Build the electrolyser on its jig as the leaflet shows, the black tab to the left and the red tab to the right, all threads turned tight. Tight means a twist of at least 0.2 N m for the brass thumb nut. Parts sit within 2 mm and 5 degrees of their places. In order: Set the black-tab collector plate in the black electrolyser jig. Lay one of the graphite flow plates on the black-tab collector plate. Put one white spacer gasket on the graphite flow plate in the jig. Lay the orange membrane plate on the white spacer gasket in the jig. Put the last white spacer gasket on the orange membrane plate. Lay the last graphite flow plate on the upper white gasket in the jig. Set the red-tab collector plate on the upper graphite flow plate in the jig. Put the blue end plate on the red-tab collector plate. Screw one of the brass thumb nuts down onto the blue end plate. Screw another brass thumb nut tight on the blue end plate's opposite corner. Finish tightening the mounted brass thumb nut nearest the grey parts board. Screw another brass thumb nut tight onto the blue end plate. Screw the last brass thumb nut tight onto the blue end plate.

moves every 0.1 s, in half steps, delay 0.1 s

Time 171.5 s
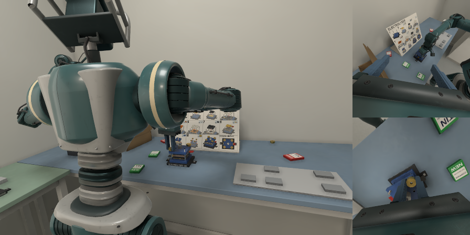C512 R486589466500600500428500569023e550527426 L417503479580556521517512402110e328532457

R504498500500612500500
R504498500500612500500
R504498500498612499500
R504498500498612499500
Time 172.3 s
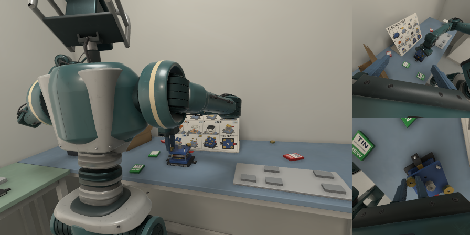C512 R486589466500600501569500572023e549534425 L417503479580556521517512402110e328532457

R504498497498610499500
R502498496497610501500
R502498496497612501500
R501498498497612501500
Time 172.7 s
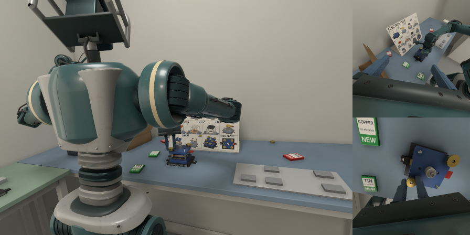C512 R486589466500600501600500502023e549538424 L417503479580556521517512402110e328532457

R501498498498610499500
R499498497500610500500
R499498497500610500500
R499498497499610502500
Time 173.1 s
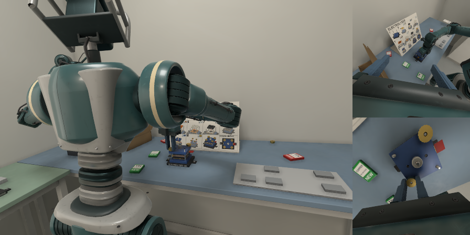C512 R486589466500600501571500430023e547542423 L417503479580556521517512402110e328532457

R499498497499610502500
R498498499500610500500
R498498499500602500500
R498498499499566502500
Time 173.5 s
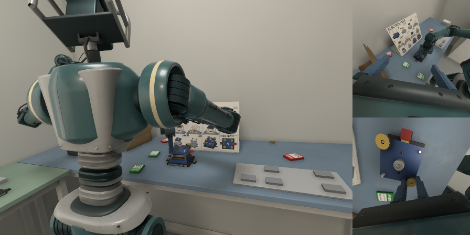C512 R486589466500600501501501400023e546547421 L417503479580556521517512402110e328532457

hold
hold
R497498501500500500500
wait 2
R498498499500500500510
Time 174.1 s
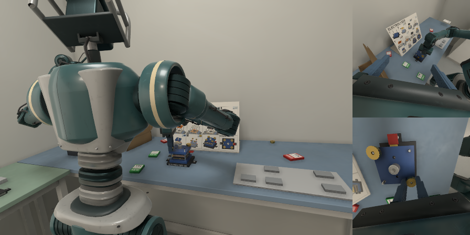C512 R486589466500600500481500402023e545549421 L417503479580556521517512402110e328532457

hold
hold
hold
R502500501500496500500
